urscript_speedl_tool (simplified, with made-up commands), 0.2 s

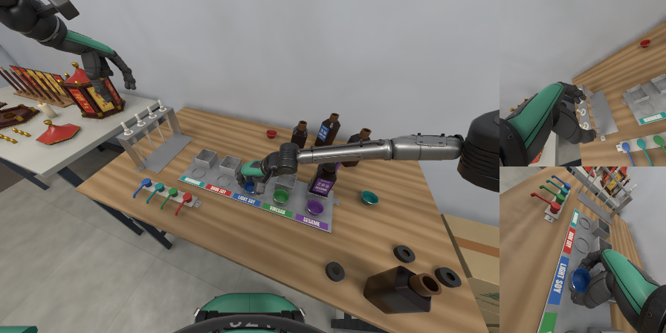R 4 488 350, 0 100 1, -81 0 58, 49, tips 15 14 125, 24 78 125, 6 79 126, -10 42 56, -22 42 50. L -349 188 450, 0 100 -1, -20 -1 -98, 66, tips 15 -6 124, 24 -87 126, 6 -87 126, -10 -41 66, -22 -39 60. Base. Head 0 41. Camera 518, 0 73 68, 100 0 0

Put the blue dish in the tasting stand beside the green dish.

right: speedl(in_tool([0.000, 0.000, 0.000, 0.00, 0.00, 0.00]), a=5)
right: rq_move(87)
right: set_thumb([-0.001, -0.034, 0.000])
right: set_index([0.000, 0.044, 0.000])
right: set_middle([0.000, 0.036, 0.000])
right: set_ring([0.001, -0.008, 0.008])
right: set_little([-0.003, -0.003, 0.013])
left: speedl(in_tool([0.000, 0.000, 0.000, 0.00, 0.00, 0.00]), a=5)
left: rq_move(80)
left: set_thumb([0.000, 0.000, 0.000])
left: set_index([0.000, 0.000, 0.000])
left: set_middle([0.000, 0.000, 0.000])
left: set_ring([0.000, 0.000, 0.000])
left: set_little([0.000, 0.000, 0.000])
set_base([0.000, 0.000, 0.00])
set_head([0.00, 0.00])
